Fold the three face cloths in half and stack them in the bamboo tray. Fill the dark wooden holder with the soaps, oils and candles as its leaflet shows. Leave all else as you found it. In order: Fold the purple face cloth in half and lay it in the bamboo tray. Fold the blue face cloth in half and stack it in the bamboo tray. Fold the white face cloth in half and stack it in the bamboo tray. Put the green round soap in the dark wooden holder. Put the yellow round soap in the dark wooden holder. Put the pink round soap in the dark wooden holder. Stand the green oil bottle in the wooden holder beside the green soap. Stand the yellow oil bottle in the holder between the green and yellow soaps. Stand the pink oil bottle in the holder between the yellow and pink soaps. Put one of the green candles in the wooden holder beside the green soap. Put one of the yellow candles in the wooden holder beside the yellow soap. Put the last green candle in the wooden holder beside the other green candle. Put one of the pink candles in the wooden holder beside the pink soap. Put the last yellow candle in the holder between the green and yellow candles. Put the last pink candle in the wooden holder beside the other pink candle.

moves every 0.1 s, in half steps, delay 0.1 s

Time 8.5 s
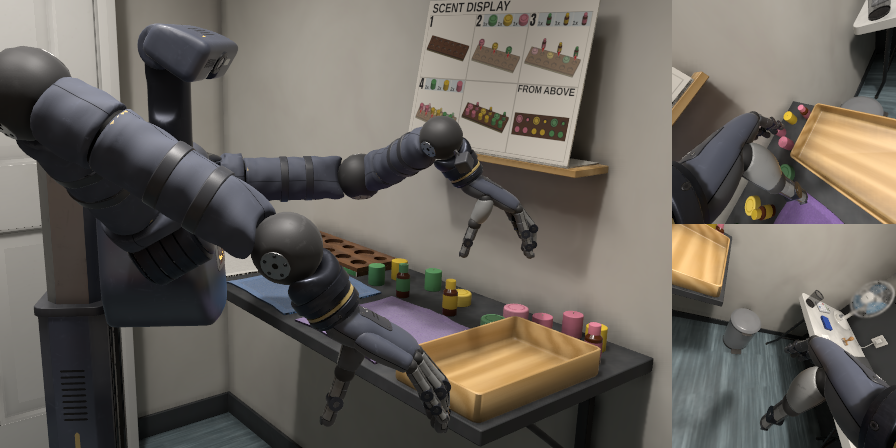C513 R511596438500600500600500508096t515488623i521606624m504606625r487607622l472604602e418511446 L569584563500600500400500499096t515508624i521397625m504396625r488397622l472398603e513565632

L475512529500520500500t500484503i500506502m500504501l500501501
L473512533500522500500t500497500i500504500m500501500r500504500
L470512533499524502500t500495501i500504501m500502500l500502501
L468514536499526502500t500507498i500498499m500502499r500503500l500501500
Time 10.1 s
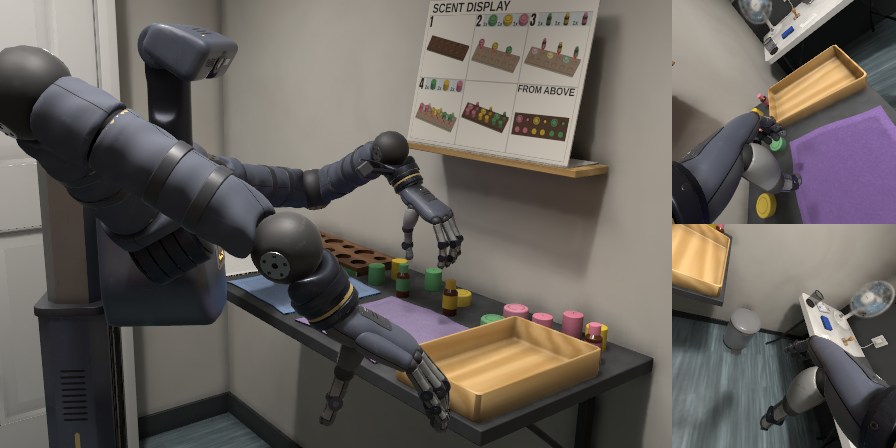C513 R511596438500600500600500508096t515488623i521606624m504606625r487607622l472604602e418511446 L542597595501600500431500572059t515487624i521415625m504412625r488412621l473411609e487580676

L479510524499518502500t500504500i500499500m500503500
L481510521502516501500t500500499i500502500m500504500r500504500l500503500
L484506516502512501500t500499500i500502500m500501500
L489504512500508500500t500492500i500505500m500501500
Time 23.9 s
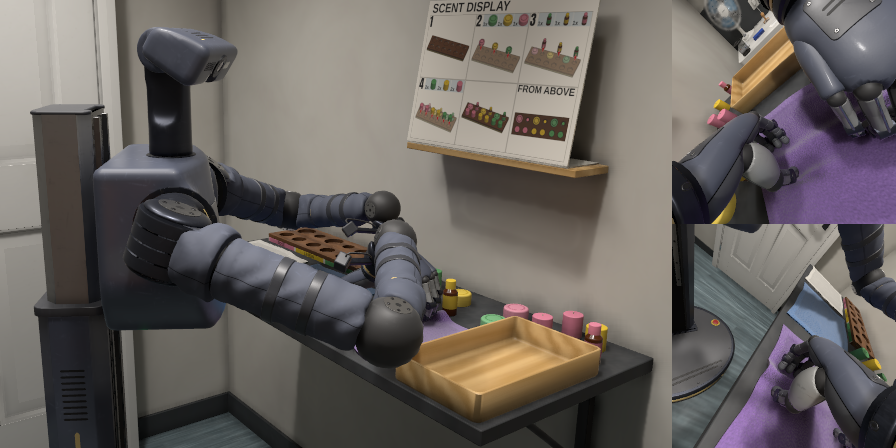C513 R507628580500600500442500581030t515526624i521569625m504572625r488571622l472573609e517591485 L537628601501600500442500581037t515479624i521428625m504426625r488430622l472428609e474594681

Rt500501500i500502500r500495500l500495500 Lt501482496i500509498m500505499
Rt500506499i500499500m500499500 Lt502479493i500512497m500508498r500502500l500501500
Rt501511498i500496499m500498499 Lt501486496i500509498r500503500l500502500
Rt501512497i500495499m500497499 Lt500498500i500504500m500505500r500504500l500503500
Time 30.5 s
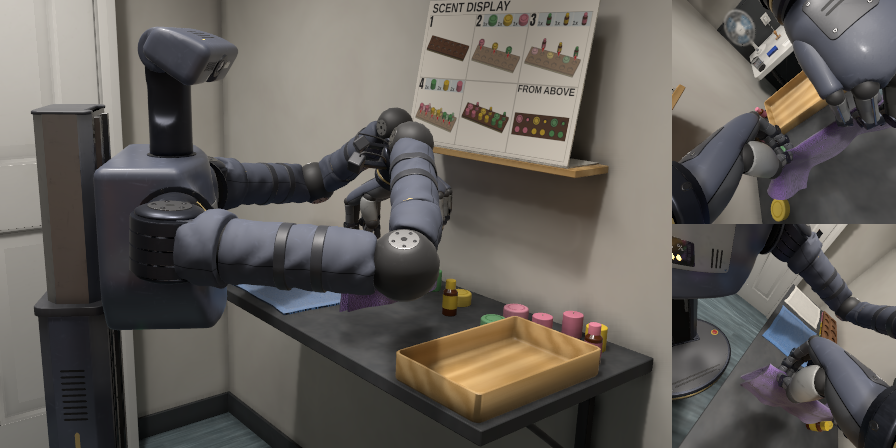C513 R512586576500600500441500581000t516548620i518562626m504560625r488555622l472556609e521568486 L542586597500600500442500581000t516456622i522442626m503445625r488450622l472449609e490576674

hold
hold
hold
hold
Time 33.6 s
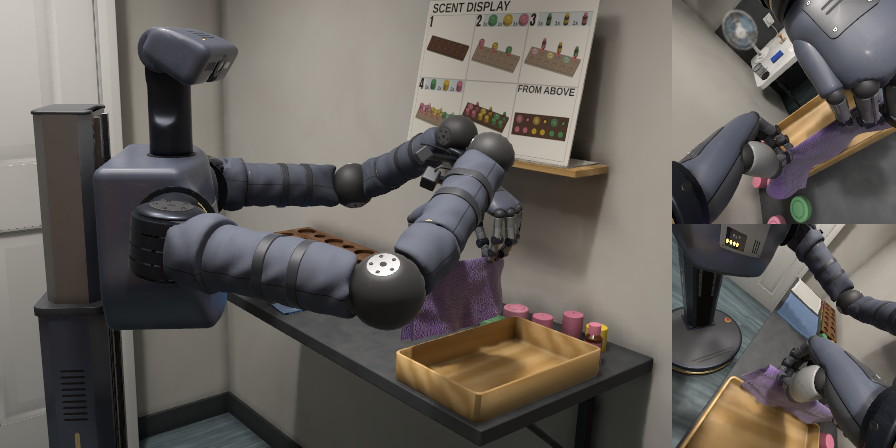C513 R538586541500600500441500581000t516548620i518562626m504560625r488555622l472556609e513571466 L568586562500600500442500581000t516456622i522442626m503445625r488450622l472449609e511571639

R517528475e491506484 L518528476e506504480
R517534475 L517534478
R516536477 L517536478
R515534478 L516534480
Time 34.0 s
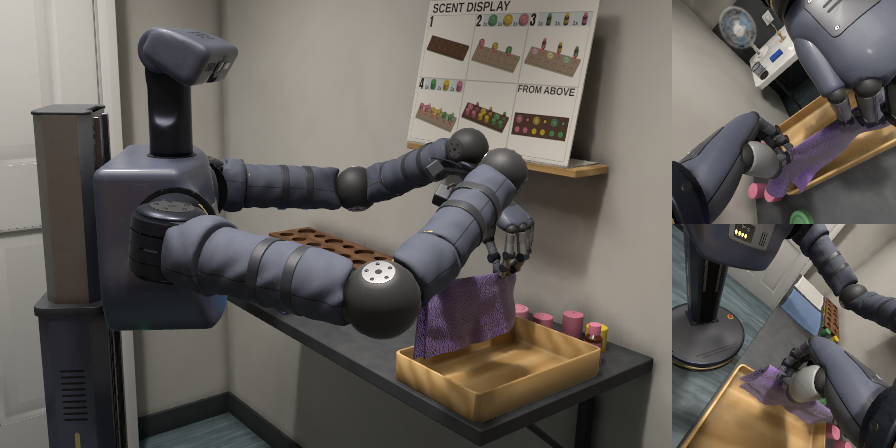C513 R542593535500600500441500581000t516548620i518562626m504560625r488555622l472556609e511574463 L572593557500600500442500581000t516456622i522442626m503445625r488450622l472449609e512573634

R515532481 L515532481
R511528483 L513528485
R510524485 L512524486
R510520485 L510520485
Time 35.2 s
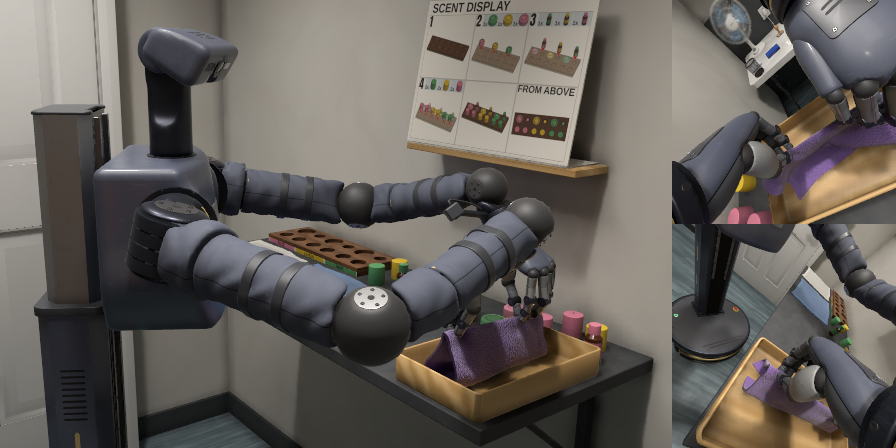C513 R549608525500600500441500581000t516548620i518562626m504560625r488555622l472556609e509580460 L579608547500600500442500581000t516456622i522442626m503445625r488450622l472449609e513579623

R509520487 L511520488
R509520487 L509520487
R509520487 L509520487
R509520487 L510518490
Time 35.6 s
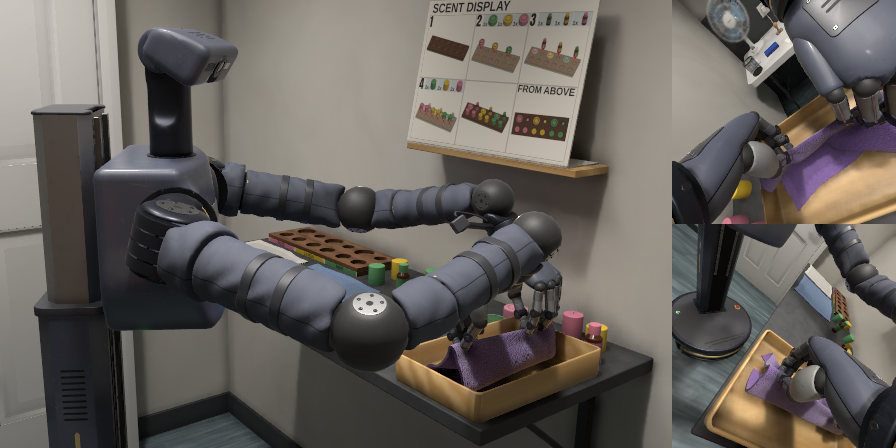C513 R551612523500600500441500581000t516548620i518562626m504560625r488555622l472556609e508581460 L581612544500600500442500581000t516456622i522442626m503445625r488450622l472449609e513580620

R508518488e498498496 L510518490
R508518488 L508518488e500498486
R508516488 L508518488e502492487
R507518490 L508516488e502492487
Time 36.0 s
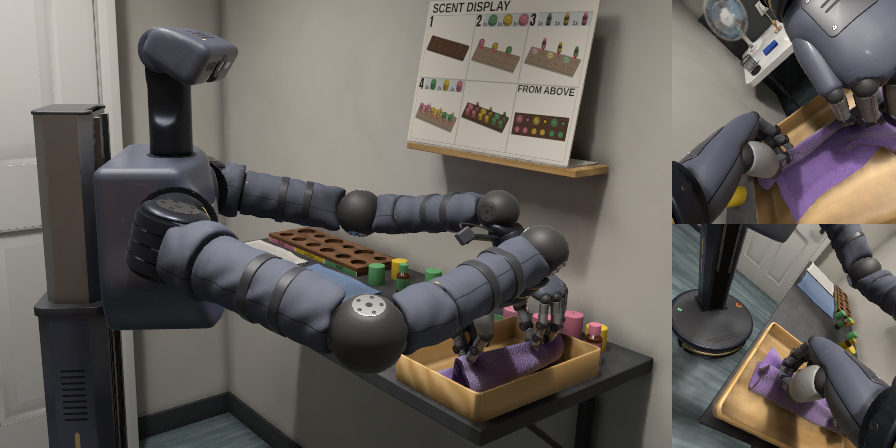C513 R553617520500600500441500581000t516548620i518562626m504560625r488555622l472556609e508582459 L583617541500600500442500581000t516456622i522442626m503445625r488450622l472449609e513580615

R507518490 L508516491e502494487
R507516490 L507516493e502496487
R506514492 L507514493e502494487
R504510493 L504510493e502492489
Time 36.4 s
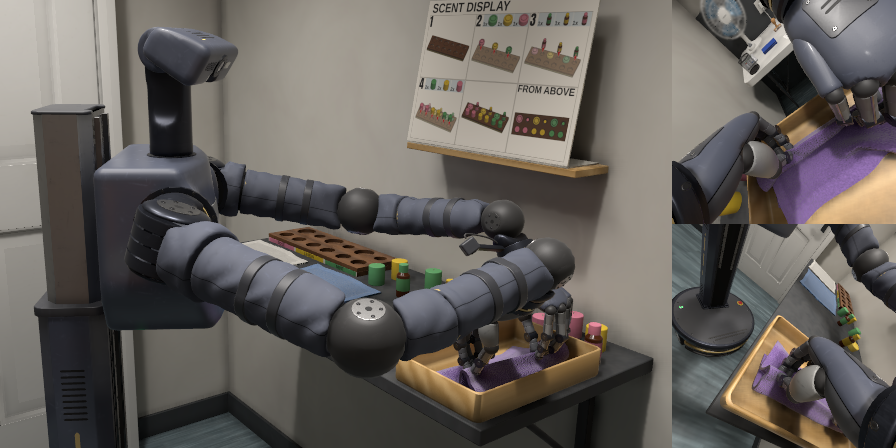C513 R555620518500600500441500581000t516548620i518562626m504560625r488555622l472556609e507583459 L584620539500600500442500581000t516456622i522442626m503445625r488450622l472449609e513579613

R503506495 L503506495
hold
R498502499 L500502500
hold
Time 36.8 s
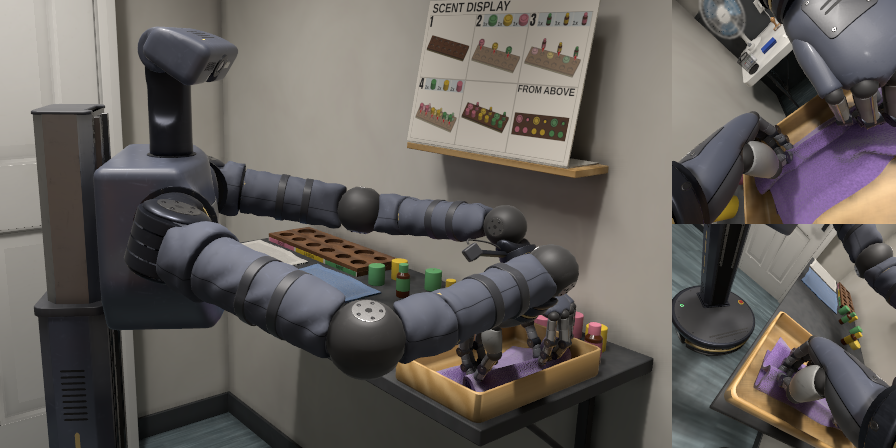C513 R556622517500600500441500581000t516548620i518562626m504560625r488555622l472556609e507583459 L585622538500600500442500581000t516456622i522442626m503445625r488450622l472449609e513578611

hold
R500498500
R499496502 L501498503
R497488505 L498488506
R494478506 L496476507e504478515
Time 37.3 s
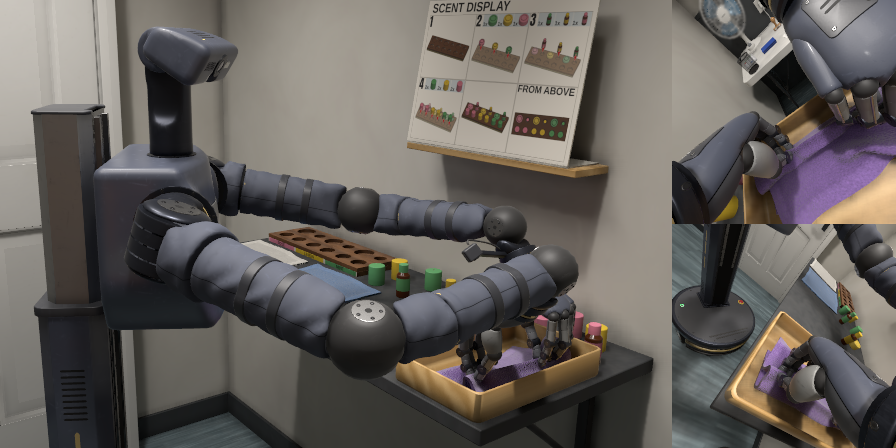C513 R555621517500600500442500581000t516548620i518562626m504560625r488555622l472556609e507583459 L585622538500600500442500581000t516456622i522442626m503445625r488450622l472449609e513578612

R492466509 L493466510e505468521
R490460510 L491460513
R489456512 L490456515
R488454514 L492452516
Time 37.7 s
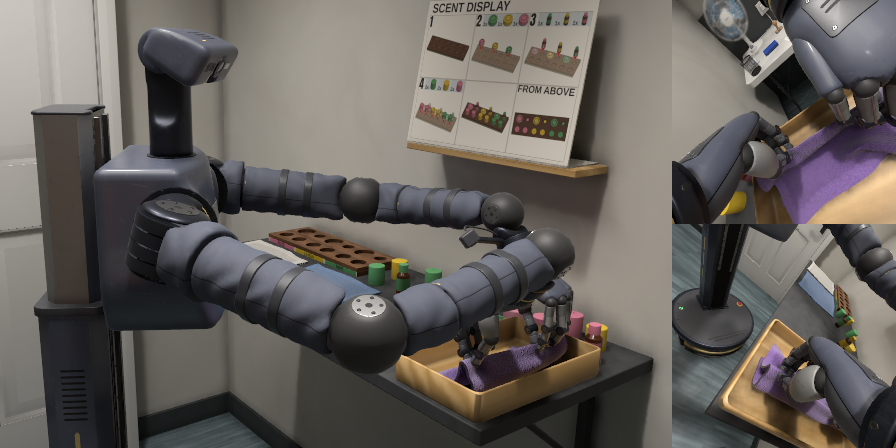C513 R554614519500600500441500581000t516548620i518562626m504560625r488555622l472556609e508580459 L583614541500600500442500581000t516456622i522442626m503445625r488450622l472449609e514572617

R487452515 L490450518
R486452517 L488450518
R486454517 L488452518
R486456517 L488456518
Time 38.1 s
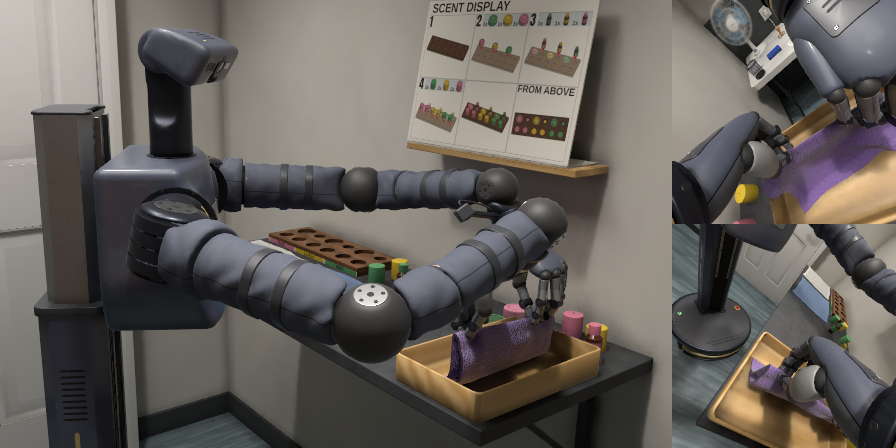C513 R552605522500600500441500581000t516548620i518562626m504560625r488555622l472556609e509578460 L581605544500600500442500581000t516456622i522442626m503445625r488450622l472449609e514569621

R485458519e505476503 L487458520
R484460520e507480507 L487460523
R483460522e506482506 L483458525
R482460524 L482458526
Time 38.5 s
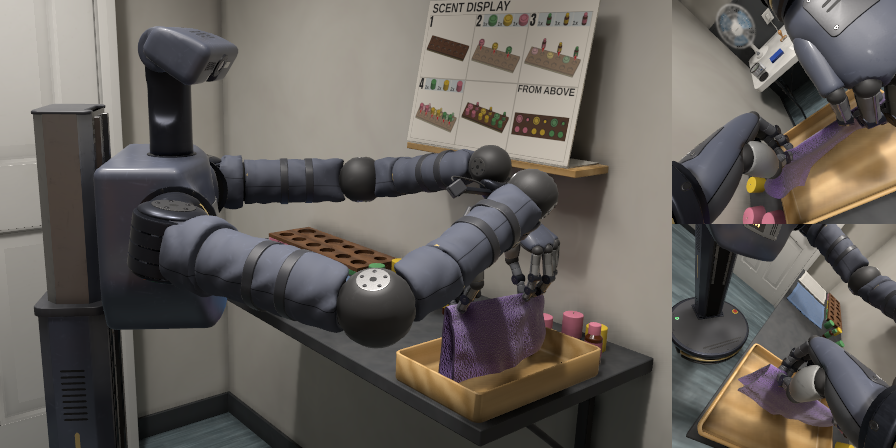C513 R549596526500600500442500581000t516548620i518562626m504560625r488555622l472556609e510573461 L579596548500600500441500581000t516456622i522442626m503445625r488450622l472449609e514564626

R480462525 L481462528e493480532
R478468526 L481466528e493480532
R476474528 L480476530
R478484529 L480484530
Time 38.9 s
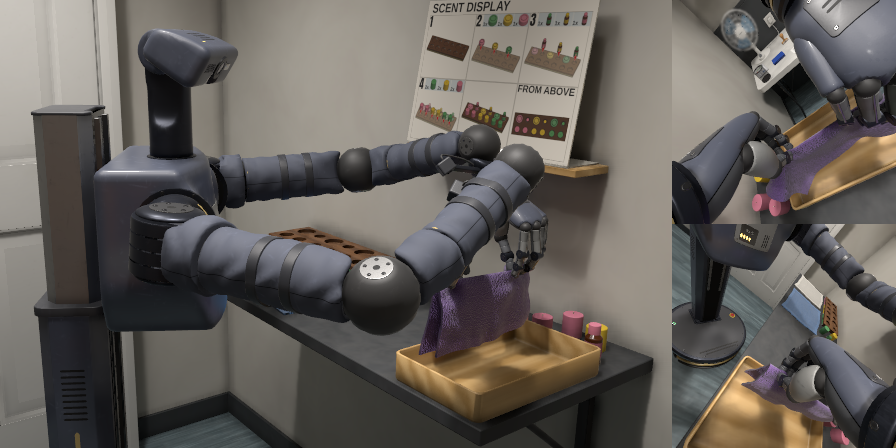C513 R544587532500600500441500581000t516548620i518562626m504560625r488555622l472556609e512569464 L574587554500600500442500581000t516456622i522442626m503445625r488450622l472449609e512560634

R476494532 L478492533
R474498535 L475496536
R469500539 L470500540
R468500541 L468500544
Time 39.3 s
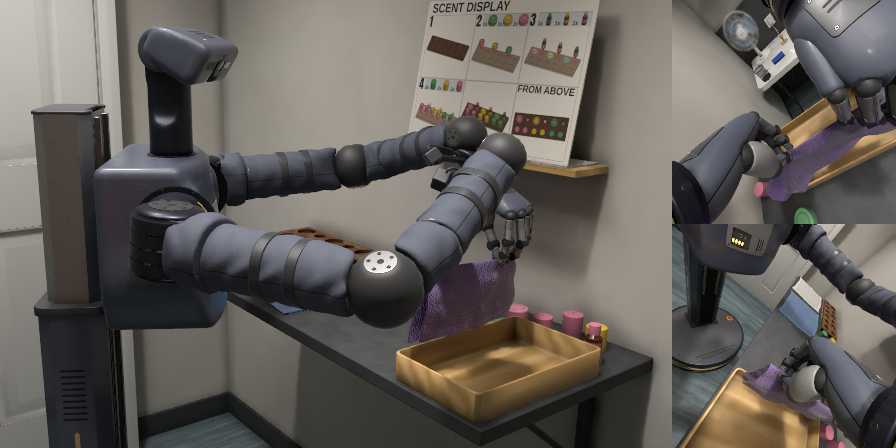C513 R539585540500600500441500581000t516548620i518562626m504560625r488555622l472556609e514569466 L569585561500600500441500581000t516456622i522442626m503445625r488450622l472449609e510561644

R469500539 L471500543
R474502535 L474500538
R479502527 L481500528
R486502517 L488502518
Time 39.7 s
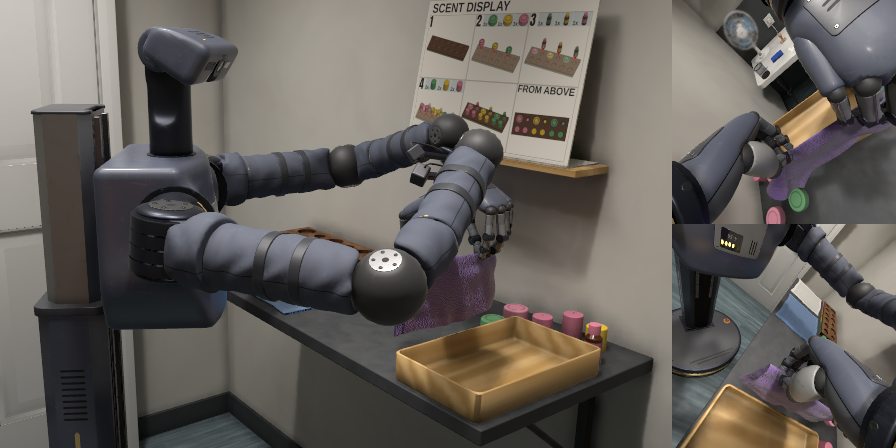C513 R534585547500600500441501581000t516548620i518562626m504560625r488555622l472556609e515570469 L563585569500600500442500581000t516456622i522442626m503445625r488450622l472449609e507562651

R493506507 L494506508
R496512502 L501510503
R498520499 L503518499
R501528498 L501526498
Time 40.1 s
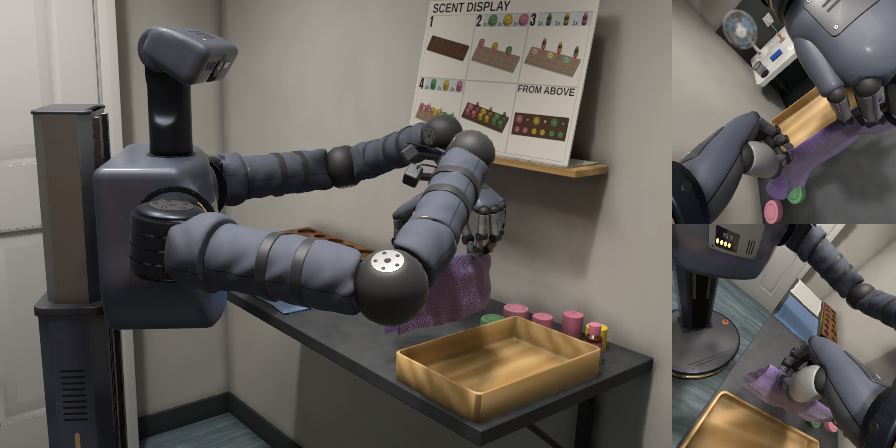C513 R532587550500600500442500581000t516548620i518562626m504560625r488555622l472556609e515570470 L562587571500600500442500581000t516456622i522442626m503445625r488450622l472449609e506563653

R502532497 L501532498
R502534497 L503534499
R502532497 L504532498
R502530494e493510488 L505530496
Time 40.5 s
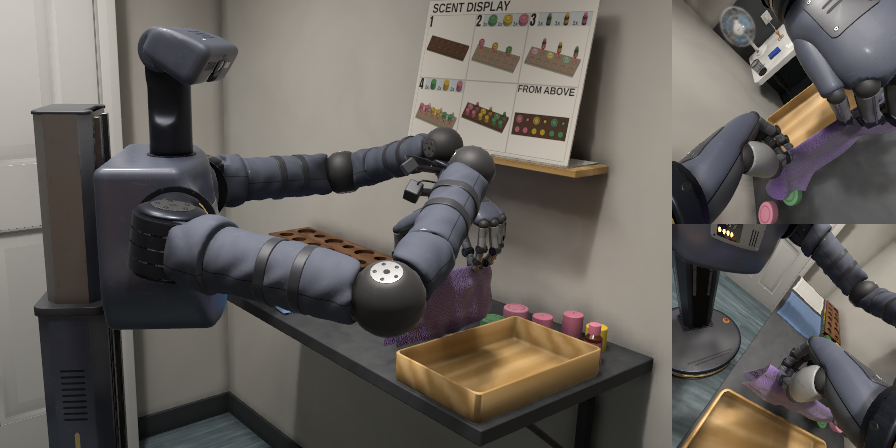C513 R532594549500600500441500581000t516548620i518562626m504560625r488555622l472556609e514575468 L562594571500600500442500581000t516456622i522442626m503445625r488450622l472449609e505568654

R504528491 L504526493
R508524488 L507524490
R511522483 L513522485
R515522478 L518520481
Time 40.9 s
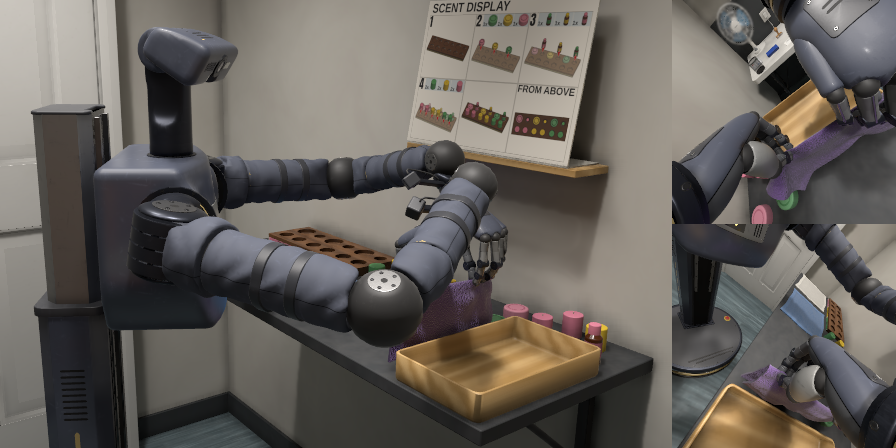C513 R533599548500600500441500581000t516548620i518562626m504560625r488555622l472556609e513576467 L563599569500600500442500581000t516456622i522442626m503445625r488450622l472449609e506570653

R517520475 L518520476
R518520474 L520520475
R518520474 L518520476
R518522476 L517520478
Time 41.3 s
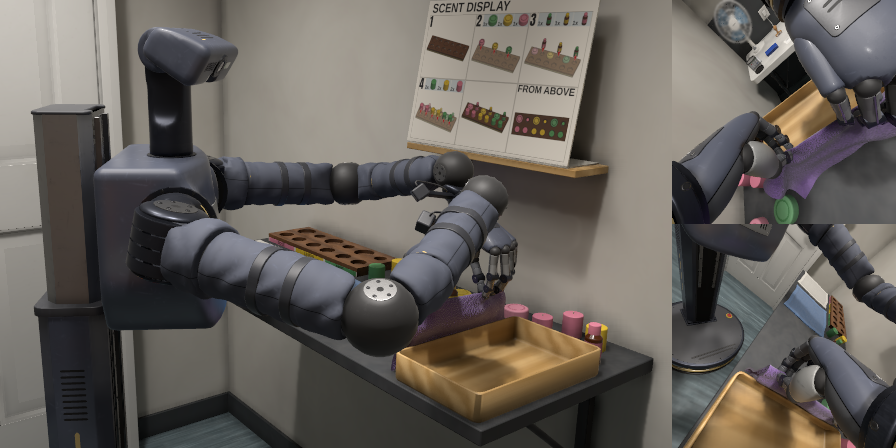C513 R537603543500600500442500581000t516548620i518562626m504560625r488555622l472556609e511578464 L567603564500600500442500581000t516456622i522442626m503445625r488450622l472449609e508572647

R517524478 L517522478
R516524477 L519524479
R516524477 L516524480
R516526477 L516524480
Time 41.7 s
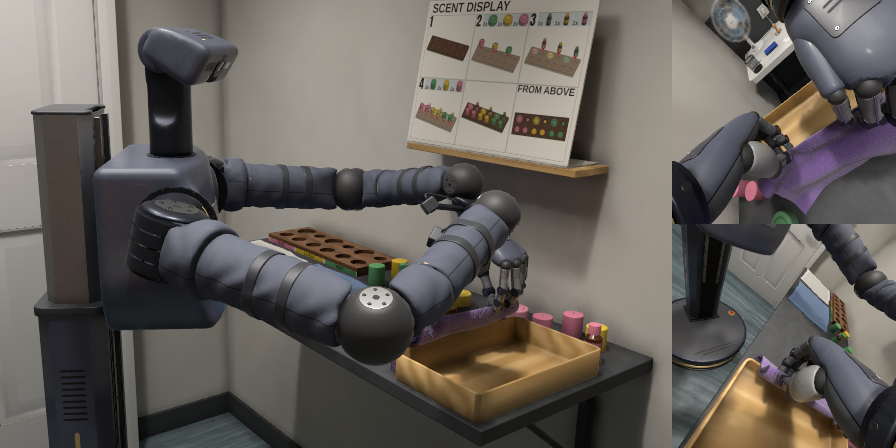C513 R541608537500600500441500581000t516548620i518562626m504560625r488555622l472556609e510581462 L571608559500600500442500581000t516456622i522442626m503445625r488450622l472449609e510574640

R516526477 L516524480
R516526477 L516524480e506500477
R515524478 L515522481e507492478
R513522480 L515518481e506500477
